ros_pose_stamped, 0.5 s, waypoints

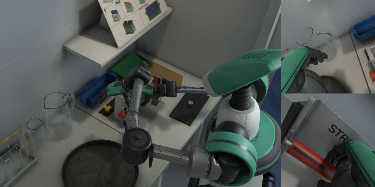R 499 -248 74, 31 -7 -95, 93 -21 31, 40, tips 16 19 124, 21 74 125, 4 74 125, -12 75 122, -27 76 109. L 536 -49 237, 0 0 -100, -100 0 0, 96, tips 15 12 123, 21 -106 124, 4 -106 125, -13 -107 122, -28 -104 102. Base. Camera 130 990 1360, 20 -69 -69, -94 -33 6
right_pose: {position: {x: 0.4993, y: -0.2484, z: 0.0737}, orientation: {x: 0.771, y: 0.617, z: 0.100, w: 0.124}}
right_gripper: {position: 0.0397}
right_thumb: {thumb_x: 0.0155, thumb_y: 0.0194, thumb_z: 0.1236}
right_index: {index_x: 0.0209, index_y: 0.0744, index_z: 0.1251}
right_middle: {middle_x: 0.0044, middle_y: 0.0738, middle_z: 0.1246}
right_ring: {ring_x: -0.0124, ring_y: 0.0754, ring_z: 0.1220}
right_little: {little_x: -0.0274, little_y: 0.0762, little_z: 0.1092}
left_pose: {position: {x: 0.5361, y: -0.0488, z: 0.2369}, orientation: {x: 0.708, y: -0.707, z: 0.000, w: 0.000}}
left_gripper: {position: 0.0960}
left_thumb: {thumb_x: 0.0150, thumb_y: 0.0120, thumb_z: 0.1231}
left_index: {index_x: 0.0211, index_y: -0.1056, index_z: 0.1242}
left_middle: {middle_x: 0.0039, middle_y: -0.1062, middle_z: 0.1253}
left_ring: {ring_x: -0.0126, ring_y: -0.1069, ring_z: 0.1215}
left_little: {little_x: -0.0282, little_y: -0.1044, little_z: 0.1022}
base: {forward: 0.0000, left: 0.0000, turn_left: 0.000}

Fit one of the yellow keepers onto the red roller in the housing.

right_pose: {position: {x: 0.4895, y: -0.2465, z: 0.1120}, orientation: {x: 0.771, y: 0.617, z: 0.100, w: 0.124}}
right_gripper: {position: 0.0483}
right_thumb: {thumb_x: 0.0155, thumb_y: 0.0151, thumb_z: 0.1246}
right_index: {index_x: 0.0209, index_y: 0.0779, index_z: 0.1251}
right_middle: {middle_x: 0.0044, middle_y: 0.0791, middle_z: 0.1249}
right_ring: {ring_x: -0.0124, ring_y: 0.0792, ring_z: 0.1215}
right_little: {little_x: -0.0274, little_y: 0.0816, little_z: 0.1092}
base: {forward: 0.0001, left: 0.0000, turn_left: 0.000}
